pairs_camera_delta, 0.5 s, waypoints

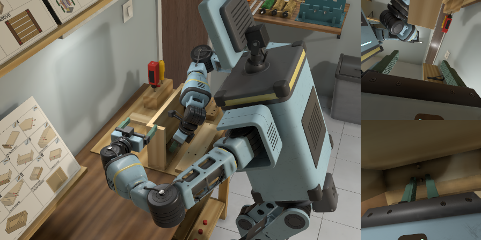R -28 113 1965, -40 63 66, 39 -54 75, 22. L -142 18 1699, 40 -53 75, -92 -24 32, 99. Base. Camera 1281, 0 -81 -58

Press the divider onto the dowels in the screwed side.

R: position x=+84 y=-140 z=-57 rotation rx=-5.7 ry=+7.7 rz=-11.0 | L: position x=+0 y=+0 z=+0 | base forward=+0 left=+0 turn_left=+0.0
